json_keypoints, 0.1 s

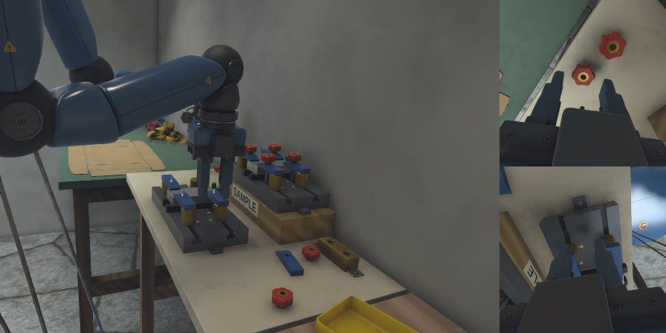R 382 -114 816, 0 0 -100, -100 6 0, 31. L 515 319 763, 0 0 -100, 42 -91 0, 48. Base. Camera 141 -702 1046, 45 85 -27, 89 -45 8
{"right": {"points": [382.2, -114.8, 936.0, 407.2, -115.8, 815.9, 356.3, -112.9, 816.1]}, "left": {"points": [515.2, 318.7, 882.6, 529.3, 288.3, 762.5, 500.5, 350.0, 762.8]}, "base": [0.0, 0.0, 0.000]}

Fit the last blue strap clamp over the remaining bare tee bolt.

{"right": {"points": [419.7, -166.4, 935.7, 445.0, -169.0, 815.7, 394.3, -163.4, 815.7]}, "left": {"points": [515.5, 318.5, 882.4, 529.6, 288.2, 762.3, 500.8, 349.8, 762.6]}, "base": [0.2, 0.0, 0.000]}
